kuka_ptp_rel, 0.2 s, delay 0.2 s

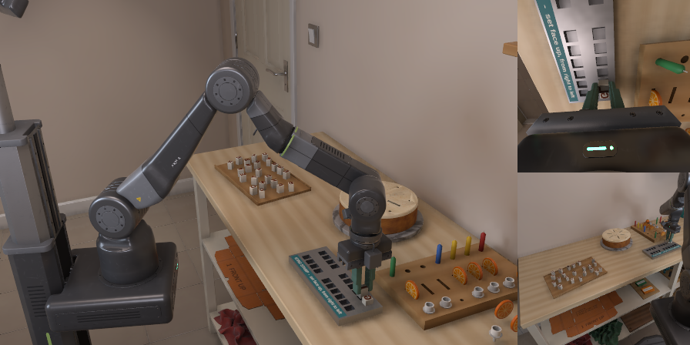R joints 14 51 69 0 60 59, 618 -206 50, 0 0 -100, 96 29 0, 19. Torso joints 466. Base. Camera 340 -1179 802, 5 91 -42, 100 -7 -4

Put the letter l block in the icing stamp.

PTP_REL {A1 -0.01, A2 0.43, A3 0.12, A4 0.00, A5 -0.55, A6 0.01}
GRIP(12.2)
